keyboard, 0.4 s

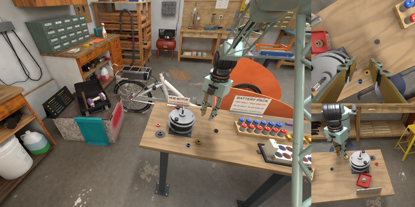R 318 570 643, -1 100 0, 66 1 -75, 41. Base. Camera 732, 0 60 80, 100 0 0

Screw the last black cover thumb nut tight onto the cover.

> d64 f57 w3 q30
